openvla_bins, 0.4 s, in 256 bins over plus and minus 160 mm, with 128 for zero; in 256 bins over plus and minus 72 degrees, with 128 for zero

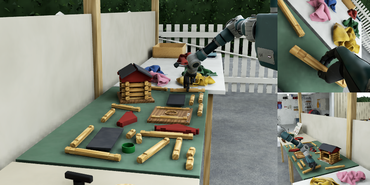R 308 -23 2220, 1 97 24, -5 -24 97, 17, tips 16 32 124, 24 63 126, 6 63 126, -9 40 60, -21 39 55. Base. Camera 524, -1 -97 -23

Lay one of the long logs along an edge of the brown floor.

106 123 69 127 116 125 5 128 128 128 128 128 128 128 128 128 128 129 127 127 129 126 128 128 128
